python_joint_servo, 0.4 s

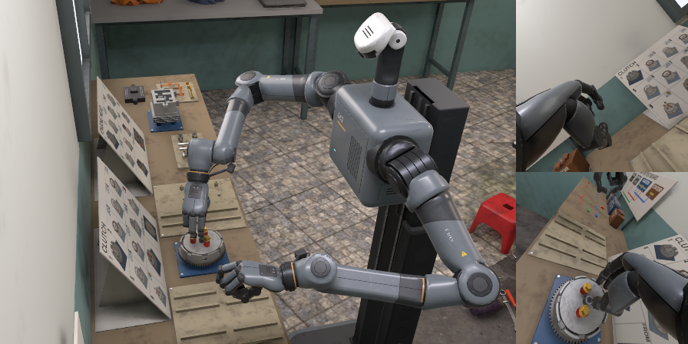R joints 58 58 -68 114 75 -46 0, 534 -34 112, 0 0 -100, 38 92 0, 24, tips 17 26 124, 25 67 125, 6 67 124, -13 40 66. L joints -24 56 -3 129 -6 -19 57, 529 306 198, 64 -12 -75, -74 14 -66, 13, tips 17 -26 108, 26 -67 110, 6 -44 75, -13 -40 67. Torso joints 711. Base. Camera 731 1221 1154, -23 -80 -55, -97 25 4
right.servo_j([1.015, 1.006, -1.194, 1.987, 1.310, -0.807, -0.005])
right.gripper.move(0.024)
right.move_thumb(0.017, 0.026, 0.124)
right.move_index(0.025, 0.067, 0.125)
right.move_middle(0.006, 0.067, 0.124)
right.move_ring(-0.013, 0.040, 0.066)
left.servo_j([-0.417, 0.981, -0.056, 2.249, -0.100, -0.326, 0.994])
left.gripper.move(0.013)
left.move_thumb(0.017, -0.026, 0.108)
left.move_index(0.026, -0.067, 0.110)
left.move_middle(0.006, -0.044, 0.075)
left.move_ring(-0.013, -0.040, 0.067)
torso.move(0.711)
base.move(0.000, 0.000, 0.000)

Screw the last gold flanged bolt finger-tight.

right.servo_j([1.101, 0.808, -1.102, 1.649, 1.892, -1.200, -1.055])
right.gripper.move(0.025)
right.move_index(0.025, 0.068, 0.125)
left.servo_j([-0.416, 0.979, -0.057, 2.246, -0.101, -0.323, 0.993])
left.move_index(0.026, -0.067, 0.109)
left.move_ring(-0.013, -0.040, 0.066)
